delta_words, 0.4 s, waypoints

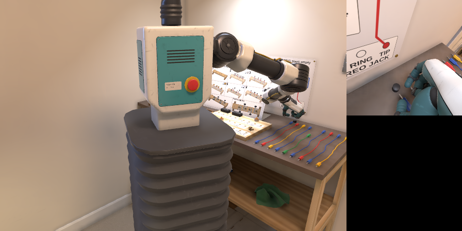R 656 477 1238, 10 94 32, 95 1 -32, 13, tips 18 27 106, 17 67 108, 6 44 74, -10 40 66, -22 39 60. Base. Camera 510, -1 35 94, 100 2 0

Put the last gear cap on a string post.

R right 17 down 2 away 3 tipnear 2 ccw 1 tipleft 1 open 1t500500501i500500500m500500500r500500499l500500500 B500500500
